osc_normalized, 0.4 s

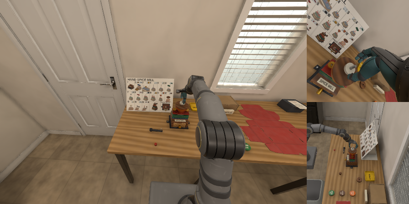R 592 -5 236, 0 0 -100, 100 -4 0, 48, tips 12 9 105, 20 69 105, 6 69 105. Base. Camera 25 164 662, 78 5 -63, 6 -100 0

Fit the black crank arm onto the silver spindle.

[-0.099, 0.229, 0.079, 0.000, 0.000, 0.000, -0.22, 0.000, 0.000, 0.000, 0.000, 0.008, 0.000, 0.000, 0.006, 0.000, 0.000, 0.000, 0.000]
